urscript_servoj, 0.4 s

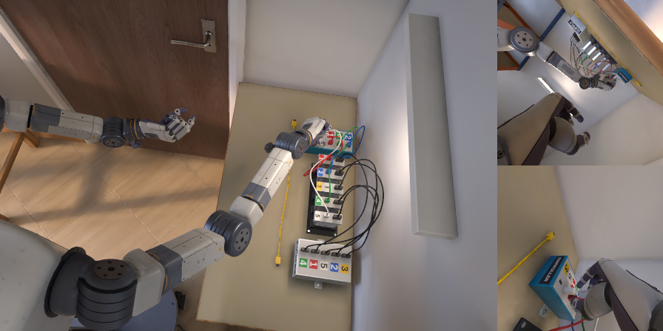R joints 42 29 -6 44 2 -33 -24, 720 -588 882, 16 -66 -74, 99 14 9, 10, tips 15 29 124, 15 64 125, 7 44 71, -10 41 63, -21 39 58. L joints 72 13 -112 77 -99 -35 84, 607 -165 1014, 85 -52 12, 52 85 -4, 10, tips 15 -29 124, 15 -65 125, 7 -43 74, -10 -40 66, -21 -40 59. Torso joints 770. Base. Camera 68 -459 2000, 40 7 -91, 26 -96 4
servoj([0.7254, 0.5002, -0.1011, 0.7607, 0.0262, -0.5726, -0.4209]) # right
rq_move(229) # right
set_thumb([0.015, 0.029, 0.124]) # right
set_index([0.015, 0.064, 0.125]) # right
set_middle([0.007, 0.044, 0.071]) # right
set_ring([-0.010, 0.041, 0.063]) # right
set_little([-0.021, 0.039, 0.058]) # right
servoj([1.2569, 0.2284, -1.9569, 1.3498, -1.7270, -0.6175, 1.4628]) # left
rq_move(228) # left
set_thumb([0.015, -0.029, 0.124]) # left
set_index([0.015, -0.065, 0.125]) # left
set_middle([0.007, -0.043, 0.074]) # left
set_ring([-0.010, -0.040, 0.066]) # left
set_little([-0.021, -0.040, 0.059]) # left
set_torso([0.770])
set_base([0.000, 0.000, 0.0000])

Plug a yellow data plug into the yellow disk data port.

servoj([0.6957, 0.4951, -0.0949, 0.8274, 0.0083, -0.6129, -0.3993]) # right
rq_move(226) # right
set_thumb([0.015, 0.028, 0.124]) # right
set_middle([0.007, 0.044, 0.075]) # right
set_ring([-0.010, 0.041, 0.066]) # right
servoj([1.2566, 0.2292, -1.9567, 1.3514, -1.7263, -0.6169, 1.4611]) # left
set_index([0.015, -0.066, 0.125]) # left
set_ring([-0.010, -0.040, 0.065]) # left
set_base([0.000, 0.000, -0.0003])
